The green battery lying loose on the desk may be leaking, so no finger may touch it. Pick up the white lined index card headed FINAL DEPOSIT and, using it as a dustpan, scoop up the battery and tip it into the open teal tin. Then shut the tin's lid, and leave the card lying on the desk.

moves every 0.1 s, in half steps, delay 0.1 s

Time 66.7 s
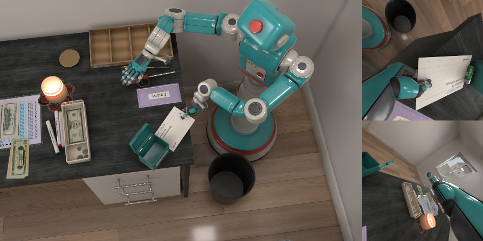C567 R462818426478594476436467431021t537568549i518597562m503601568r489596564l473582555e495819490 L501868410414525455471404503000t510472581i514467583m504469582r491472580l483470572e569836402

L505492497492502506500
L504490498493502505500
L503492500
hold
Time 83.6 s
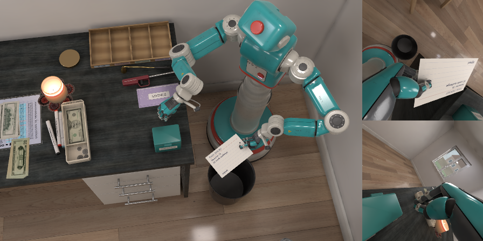C567 R485830391473594479426465443000t509527581i514531582m503532582r492532580l482534572e501829456 L557867378405525480473404508000t510473582i514468582m502468583r492470580l482469571e635827388

R460480579497496503500t500466500i502534500m500533501r499533500l500531496 L472490579504522498500
R456476586496496505500t501470498i500531497r500525499l501524496 L469488589504524498500
R452474591496496505500m501517498r501513498l501515496 L466488592504526498500
R451474592497496503500i499509497m500509498r501507498l502507497 L466490592503526500500
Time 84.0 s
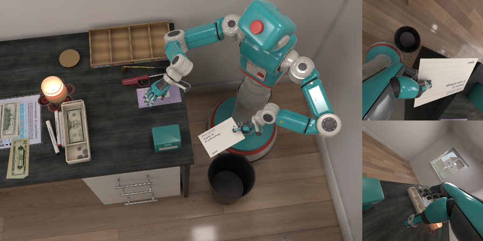C567 R476825409471593476429462441058t509495582i515564584m502564584r491565582l480564570e496828471 L550865396403526498474404510000t510473582i514468582m502468583r492470580l482469571e629829385

R453476589497494503500t500499500i499504499 L463490590503526500500
R457476582497494503500 L453490583504524498500
R462480573497496503500 L439492572504522498500
R471484556497498503500 L422498546504516498500
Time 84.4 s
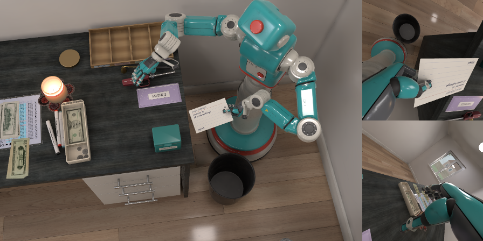C567 R467821425470591473432460439063t510492581i514569582m502570583r492570580l482568568e495826490 L542863413405527514475404512000t510473582i514468582m502468583r492470580l482469571e612832382

R482488540 L409502520503510497500
R493492520 L405504498501506498500
Rt500499500 L407504486
L411504485501500498500
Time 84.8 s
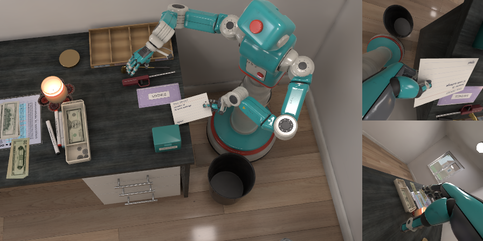C567 R462818434469591472433458439063t510493581i514569582m502570583r492570580l482569568e497824498 L521863419407528523474404512000t510473582i514468582m502468583r492470580l482469571e592832385

L418504486
L434504486500500500500
L451506487
L467510490500500500500
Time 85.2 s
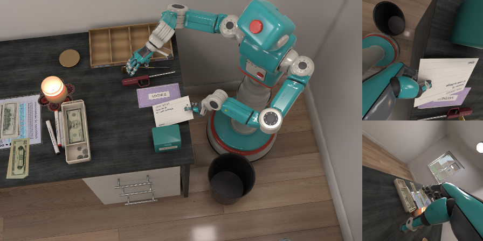C567 R462818434469591472433458439063t510492581i514569582m502570583r492570580l482569568e497823498 L504865416407529524473405512000t510473582i514468582m502468583r492470580l482469571e580831390

L477512491
L481514492
L482512493
L491508495
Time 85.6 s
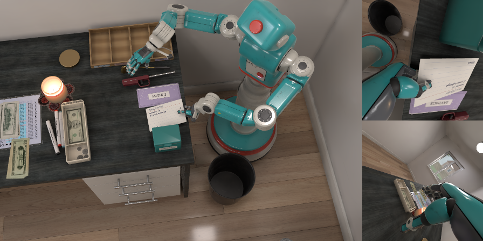C567 R462818434469591472433458439063t510492581i514569582m502570583r492570580l482569568e497823498 L498867415408530524473405512000t510473582i514468582m502468583r492470580l482469571e575832394

hold
hold
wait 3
R506500500 L507498501
hold
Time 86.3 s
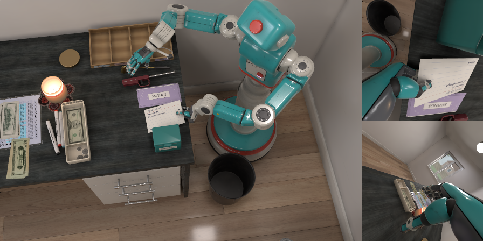C567 R462818434469591472433458439063t510492581i514569582m502570583r492570580l482569568e497823498 L497869414408530524473405512000t510473582i514468582m502468583r492470580l482469571e574833395

hold
hold
Lt500483492i498513493m500502498r501501499
Lt500499500i500501500m500501500r500501500
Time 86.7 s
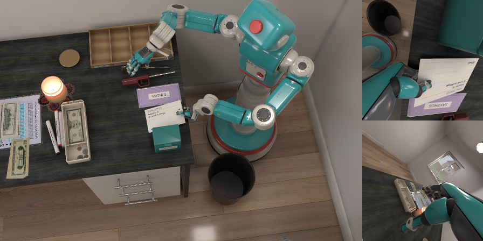C567 R462818434469591472433458439063t510492581i514569582m502570583r492570580l482569568e497824498 L497868414408530524473405512000t510473582i514468582m502468583r492470580l482469571e574833395

Lt500502500i500498500m500498500r500498500l500498500
Lt500504500i500495500m500496500r500496500l500497500
Lt500509499i500491499m500491499r499485501l498488501
Lt500509500i500489499m500490500r500488500l499489501
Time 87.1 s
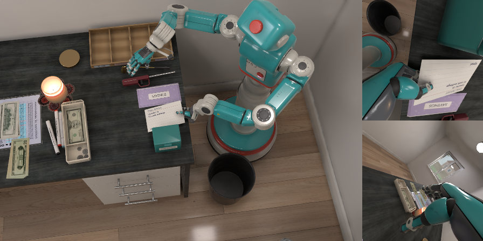C567 R462818434469591472433458439063t510492581i514569582m502570583r492570580l482569568e497824498 L497868414408529524473405512000t510476582i514467583m502467583r492468580l482468571e574833395

Lt500504500i500491499r500493500l501493500
Li500496500r501498499l501495500
hold
hold
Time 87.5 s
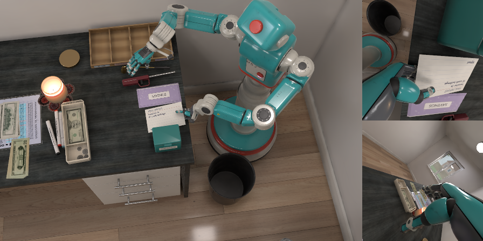C567 R462818434469591472433458439063t510492581i514569582m502570583r492570580l482569568e497824498 L497868414408529524473405512016t510483582i514456582m502457583r492457580l482458572e574833395

L536496507t500512500i500488500m500488500r500489500l499487500
L566490512t500523500i500477500m500477500r500480501l499481498
L581478503500496500500t500524499i500478499m500478500r500480501l499481497
L582464493500490500500i500486499m501482499r500486500l501488496
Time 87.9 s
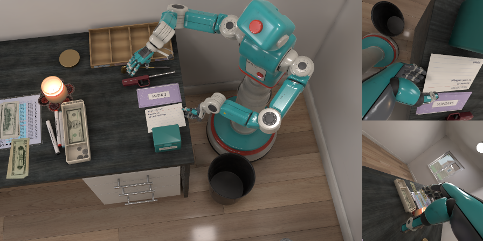C567 R462818434469591472433458439063t510492581i514569582m502570583r492570580l482569568e497824498 L504868415407529524473405512036t510492583i514446583m502447583r492446581l481445572e579833391

L573448478500484500500i500494499m501492499r500491499
L564440468500482500500l500497498
L554440467500482500500i500499500
L546448471500484500500
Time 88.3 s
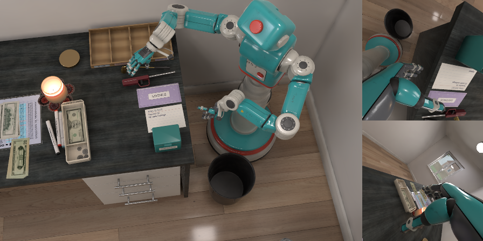C567 R462818434469591472433458439063t510492581i514569582m502570583r492570580l482569568e497824498 L521856409405530513471405509063t510508581i514431582m503430583r492430580l482433568e592828384

L535460477500488500500
L526470485500492500500
L515484492
L507494498500498500500
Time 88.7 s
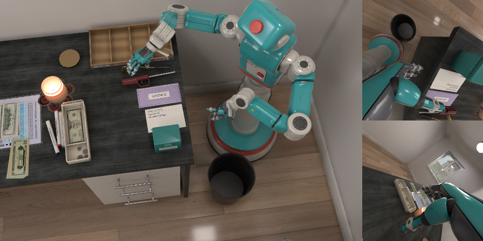C567 R462818434469591472433458439063t510492581i514569582m502570583r492570580l482569568e497824498 L527849405405530505471405506063t510508581i514430582m503430583r492430580l481432567e599823381

hold
hold
hold
hold
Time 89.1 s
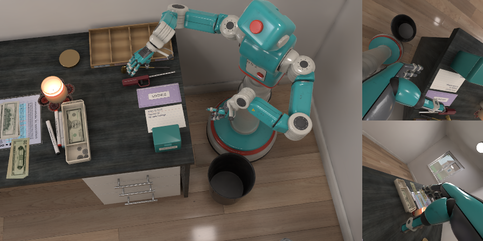C567 R462818434469591472433458439063t510492581i514569582m502570583r492570580l482569568e497824498 L527848404405530504471405506063t510508581i514430582m503430583r492430580l481432567e600822381

hold
hold
hold
hold
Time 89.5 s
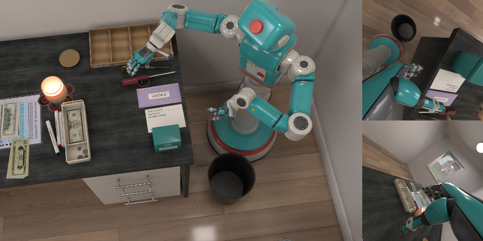C567 R462818434469591472433458439063t510492581i514569582m502570583r492570580l482569568e497824498 L527848404405530504471405506063t510508581i514430582m503430583r492430580l481432567e600822381

done
